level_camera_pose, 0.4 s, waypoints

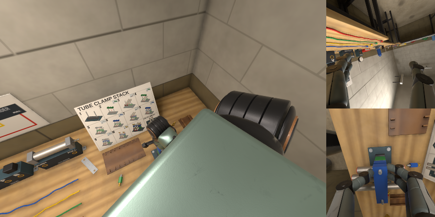R -13 707 256, 3 100 2, -45 0 89, 26, tips 0 -23 145, 12 20 146, -12 21 147. L -525 691 -271, -95 29 -10, 1 -30 -95, 126, tips 0 75 145, 12 -74 147, -12 -74 147. Base. Head -47 54. Camera 824, 0 81 59, 100 0 0
R497677314503600502455500589026t500500500i500500500m500500500 L369673182405529490501470405126t500500500i500500500m500500500 B500500500 E500500

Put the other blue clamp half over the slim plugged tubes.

R497678314503600502455500589012t500508497i500493498m500493498
